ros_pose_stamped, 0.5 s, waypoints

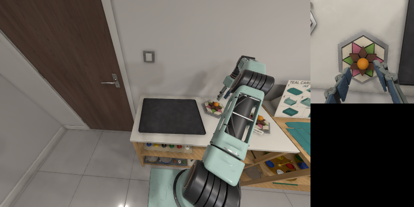R 619 -350 157, 0 -1 -100, -33 94 -1, 54. Base. Camera 0 140 714, 68 4 -73, 6 -100 0
pose: {position: {x: 0.6188, y: -0.3499, z: 0.1570}, orientation: {x: -0.168, y: 0.986, z: -0.007, w: 0.001}}
gripper: {position: 0.0536}
base: {forward: 0.0000, left: 0.0000, turn_left: 0.000}

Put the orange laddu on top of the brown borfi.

pose: {position: {x: 0.5106, y: -0.3600, z: 0.1886}, orientation: {x: -0.083, y: 0.997, z: -0.003, w: -0.001}}
gripper: {position: 0.1273}
